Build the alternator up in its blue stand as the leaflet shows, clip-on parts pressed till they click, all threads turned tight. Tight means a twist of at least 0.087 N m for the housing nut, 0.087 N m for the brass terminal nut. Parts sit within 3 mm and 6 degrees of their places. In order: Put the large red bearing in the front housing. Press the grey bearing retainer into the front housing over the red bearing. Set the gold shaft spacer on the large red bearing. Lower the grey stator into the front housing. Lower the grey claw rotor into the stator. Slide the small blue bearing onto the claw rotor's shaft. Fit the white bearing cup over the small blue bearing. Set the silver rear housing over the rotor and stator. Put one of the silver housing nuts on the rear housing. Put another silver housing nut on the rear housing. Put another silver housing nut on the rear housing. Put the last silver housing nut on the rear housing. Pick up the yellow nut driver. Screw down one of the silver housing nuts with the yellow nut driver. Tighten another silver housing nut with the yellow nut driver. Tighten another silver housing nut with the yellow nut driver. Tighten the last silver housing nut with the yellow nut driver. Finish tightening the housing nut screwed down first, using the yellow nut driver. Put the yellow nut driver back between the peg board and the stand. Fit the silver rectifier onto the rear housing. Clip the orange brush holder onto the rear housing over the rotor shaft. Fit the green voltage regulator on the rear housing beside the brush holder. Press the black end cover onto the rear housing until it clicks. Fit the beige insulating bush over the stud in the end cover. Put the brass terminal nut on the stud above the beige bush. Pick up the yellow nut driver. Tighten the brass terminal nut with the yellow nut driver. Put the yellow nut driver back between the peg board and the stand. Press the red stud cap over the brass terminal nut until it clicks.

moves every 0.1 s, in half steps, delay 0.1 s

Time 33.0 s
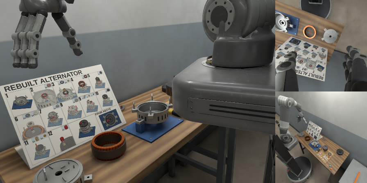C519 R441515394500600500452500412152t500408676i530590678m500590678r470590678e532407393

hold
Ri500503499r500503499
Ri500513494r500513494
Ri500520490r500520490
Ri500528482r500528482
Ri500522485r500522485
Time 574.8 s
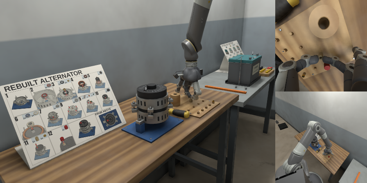C519 R565600513500600500471500596009t500481658i530604672m500514660r470606671e585444471

R499452498i500497501r500497501
R496442495r500499500
R487438487500498500500
R478440478500494500500i500497501r500496502
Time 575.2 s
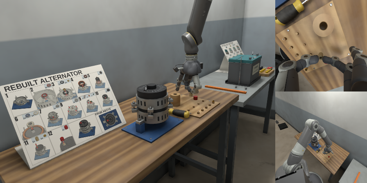C519 R565590513500600500471500596009t500481658i530598675m500514660r470602673e588436466

R463444464499490498500
R452450450499488498500
R443456441500486500500
R439458436500486500500m500495498r500498501
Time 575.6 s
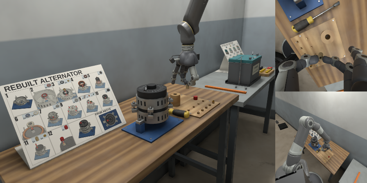C519 R556576503499600500463500593009t500481658i530595676m500514660r470599675e590428452

R437458434499486498500
R434460433499484498500
R435460435500484500500
R437458434500484500500
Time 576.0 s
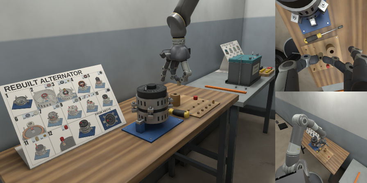C519 R543568490500600500454500589009t500481658i530595676m500514660r470597676e590425443

R437458434500484500500
R437460434500484500500
R437460434498484501500
R437458434498484501500
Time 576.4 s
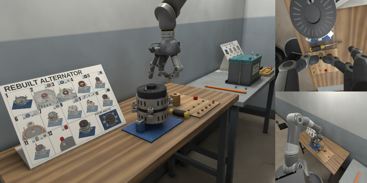C519 R528557473500600501442499581009t500481658i530595676m500514660r470597676e591423432

R437458434500486500500
R437462434499486498500
R440468438499484498500
R446474444500486500500
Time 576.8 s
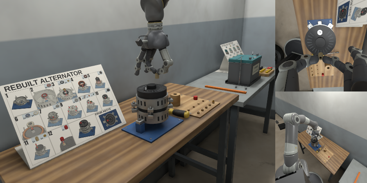C519 R515549460500600500434500575009t500481658i530595676m500514660r470597676e590424427

R458488455498490501500
R469502468498492501500
R482514483
R491520492501498502500
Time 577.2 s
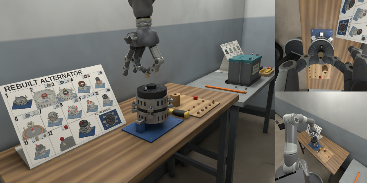C519 R505546450501600500428500569009t500481658i530595676m500514660r470597676e586427424

R497516497
R500508500
hold
hold
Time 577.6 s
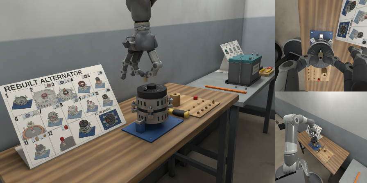C519 R504549449500600500427500568009t500481658i530595676m500514660r470597676e585429423

hold
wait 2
R500504500
R499510498
R499518498
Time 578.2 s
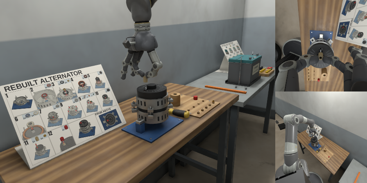C519 R504550449500600500427500568009t500481658i530595676m500514660r470597676e584429423

R500522500
R500522500
R500518500
R500510500
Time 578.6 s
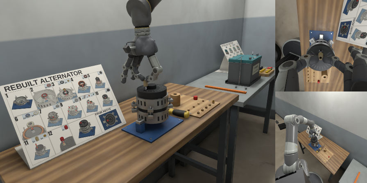C519 R504554449500600500427500568009t500481658i530595676m500514660r470597676e583431423

R500506500
hold
hold
hold
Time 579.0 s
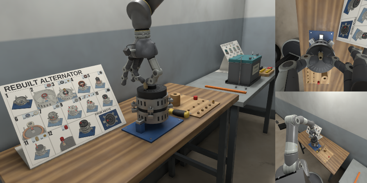C519 R504556449500600500427500568009t500481658i530595676m500514660r470597676e582431424

R502506499
R502512499
R500518500
R500524500
R500522500
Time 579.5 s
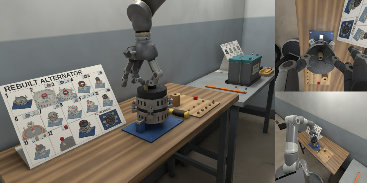C519 R504558449500600500427500568009t500481658i530595676m500514660r470597676e581432424

R500518500
R500512500
R500506500
R500502500
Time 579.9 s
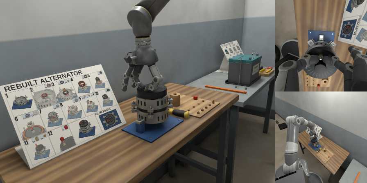C519 R504563449500600500427500568009t500481658i530595676m500514660r470597676e579434424

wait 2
R500500500t500502499m500497499
R500498500t500500501m500499500
Rt500498500m500502500
Rt500497500m500503500
R500498500i500502499m500504500r500502499
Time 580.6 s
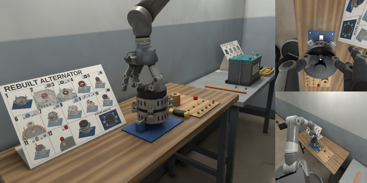C519 R504562449500600500427500568011t500481658i530595676m500515660r470597676e579434424

R500496500t500499500i500515492m500503500r500514492
R500494500i500520489r500517490
R500494500i500520488r500516490
R500494500i500515489r500513490
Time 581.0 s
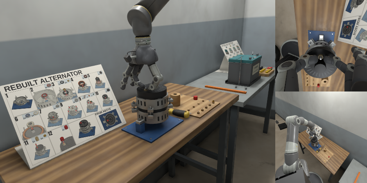C519 R504562449500600500427500568016t500479658i530610668m500518660r470610668e580434424

Ri500510492r500511491
R500498500i500507494r500509493
hold
Ri500502498r500502498
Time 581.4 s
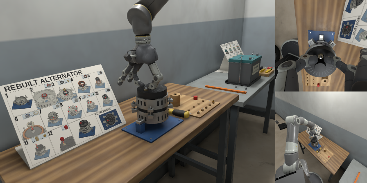C519 R504561449500600500427500568016t500479658i530623659m500518660r470624658e580434424

hold
R500498500t500501500m500499500
R500494500r500504496
R501490502
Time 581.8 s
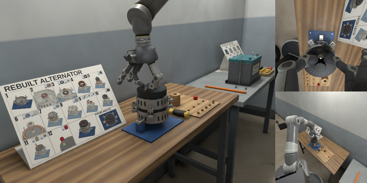C519 R504561449500600500427500568016t500479658i530624657m500518660r470621660e580434424

R503478501
R505468503500502500500
R515468508500508500500
R529476518499516498500
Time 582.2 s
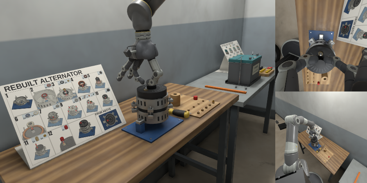C519 R505555450499600500428499569014t500480658i530624657m500517660r470621660e583430424

R548492531499524498500
R563508538500530500500
R574522545500536500500
R581530549500542500500
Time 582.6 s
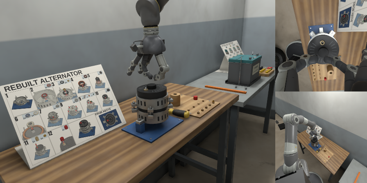C519 R516555457500600500444500583014t500480658i530624657m500517660r470621660e589425425

R584534552500542500500
R584532551500542500500
R584532551499542498500
R582534551499540498500
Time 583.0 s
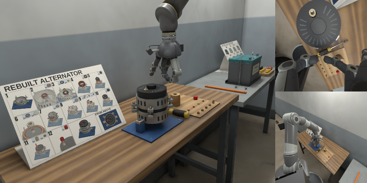C519 R533561467499600500470500595014t500480658i530624657m500517660r470621660e591422428

R582534553502540499500
R584532551502542499500
R584532551500542500500
R584534551500542500500
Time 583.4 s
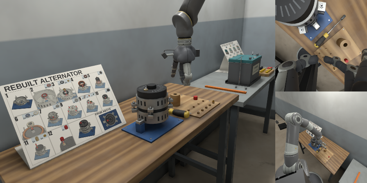C519 R551569479500600500502500600014t500480658i530624657m500517660r470621660e592422433

R584534551500542500500
R582532551500540500500
R584532551502540499500
R584534551502540499500
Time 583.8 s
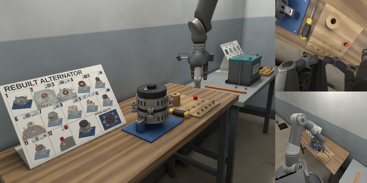C519 R570576490499600500534501594014t500480658i530624657m500517660r470621660e592423444

R577536549500538500500
R569538543500536500500
R555540535502528499500
R541542522500520500500
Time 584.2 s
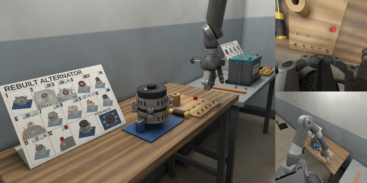C519 R587585501500600500560500580014t500480658i530624657m500517660r470621660e593427457

R523538513500512500500
R508530506
R500520500
R500510500
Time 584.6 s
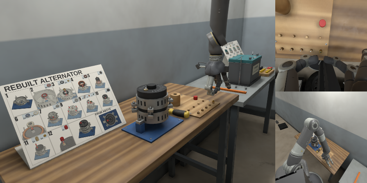C519 R593593505500600500568501573014t500480658i530624657m500517660r470621660e593433467

hold
hold
hold
R500506500
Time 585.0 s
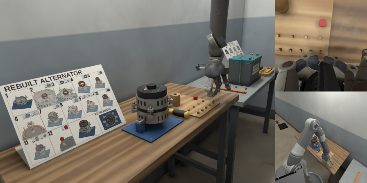C519 R593595505500600500568500573014t500480658i530624657m500517660r470621660e593433469

R500512500
R500518500
R498524501
R498526501
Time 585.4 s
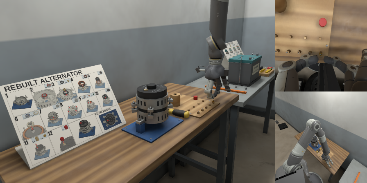C519 R593598505500600500568500573014t500480658i530624657m500517660r470621660e592435471

R500522500
R500512500
R500506500
hold
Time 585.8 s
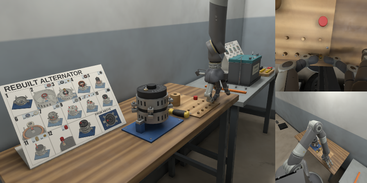C519 R593602505500600500568500573014t500480658i530624657m500517660r470621660e592439475

hold
hold
Rt500504500m500496500r500504497
Rt500505500m500495500
Rm500495500
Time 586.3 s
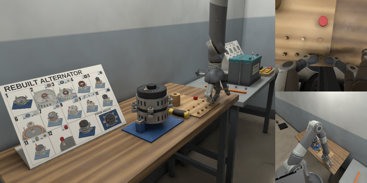C519 R593602505500600500568500573011t500481658i530624657m500516660r470623659e592439475

Rt500504500m500495500
Rt500504500m500495500
Rt500504500m500495500
Rt500500499m500498499
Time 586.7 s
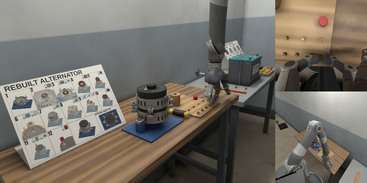C519 R593602505500600500568500573003t500485659i530624657m500511661r470625657e592439475

Rt500502498i500497503m500495497r500496503
Rt500503497i500493506m500494496r500493506
Rr500493506
Rt500504497i500492506m500493496r500492506
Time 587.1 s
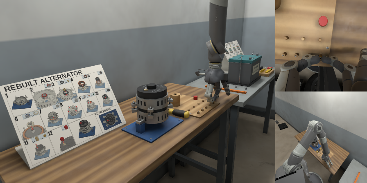C519 R593602505500600500568500573002t500485658i530620661m500511661r470620661e592439475

Ri500492506r500492506
R500496500i500492506r500492506
R500490500i500492505r500492505
R497480499i500492505r500492505
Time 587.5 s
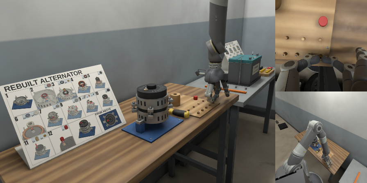C519 R593602505500600500568500573003t500485658i530611668m500511661r470611668e592438475

R492470494500496500500i500492505r500492505
R481460487500490500500i500492505r500492505
R465456478499482498500
R447454467499474498500
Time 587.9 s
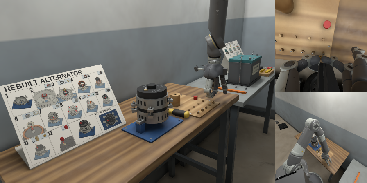C519 R590594503499600500564500577003t500485658i530602673m500511661r470602674e592434468

R434456458500468500500
R426458455500462500500
R421458452500460500500
R420458448499460498500
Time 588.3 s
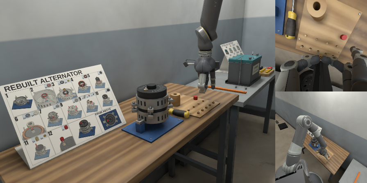C519 R575584494499600500541500591003t500485658i530600675m500511661r470599675e590428452

R421460450499460498500
R419460451500460500500
R419460453500460500500
R421460450500460500500
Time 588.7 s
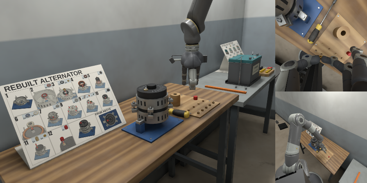C519 R557575482500600500511500599002t500485658i530600675m500511661r470599675e590425437

R421458450498458501500
R419458451498458501500
R419460451500460500500
R421460450500460500500
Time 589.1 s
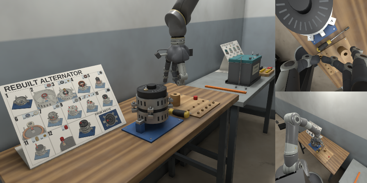C519 R539565471500600500479500598002t500485658i530600675m500511661r470599675e591423429

R421460450500460500500
R419460451498460501500
R421460450498460501500
R424464453500462500500
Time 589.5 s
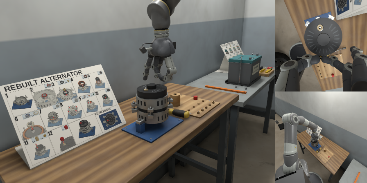C519 R521556459500600500449500586002t500485658i530600675m500511661r470599675e589424425

R431472457500466500500
R445488465500472500500
R458502476498480501500
R476514485498488501500
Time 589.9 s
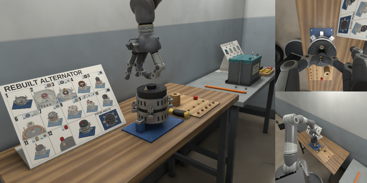C519 R506552450501600500429500570002t500485658i530600675m500511661r470599675e584429423

R489518493501494502500
R497516497
R500508500
R501504502
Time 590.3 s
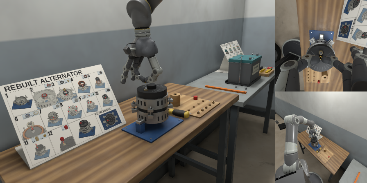C519 R504555449500600500427500568002t500485658i530600675m500511661r470599675e582431423

hold
hold
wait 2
R497504499
R497508499
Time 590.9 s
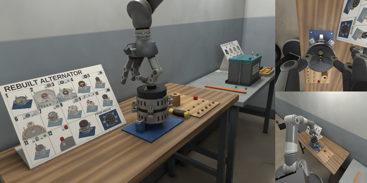C519 R504555449500600500427500568002t500485658i530600675m500511661r470599675e582431423

R497514499
R499516498
R499516498
R500514500
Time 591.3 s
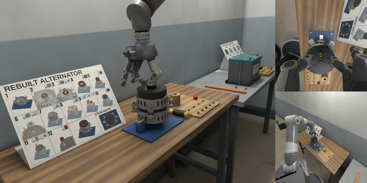C519 R504558449500600500427500569002t500485658i530600675m500511661r470599675e581433423

R500510500
R500506500
hold
hold
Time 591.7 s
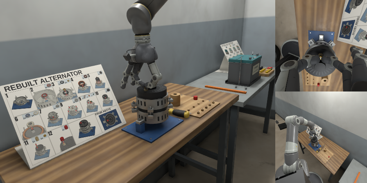C519 R504560449500600500427500569003t500485658i530600675m500511661r470599675e580434423

Rt500502499m500496498
R499498498t500499500m500499500
Rt500498500m500502500
R500498500t500497500m500503500
Rt500495500m500505500
Rt500498500i500511493m500505500r500511493
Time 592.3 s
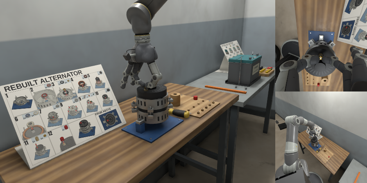C519 R504560449500600500427500568006t500483658i530600675m500512661r470599675e580434423

R500496500i500518488r500518488
R500490500i500519487r500519487
R500478500i500515489r500515489
R500470500i500509493r500509493
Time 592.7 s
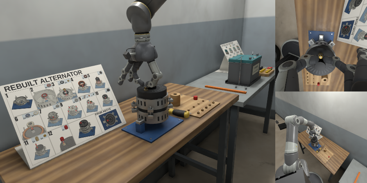C519 R504558449500600500427500569012t500481658i530617663m500516661r470617664e581433423

R500470500i500505495r500506495
R502478499
R500488500i500502498
Ri500503497
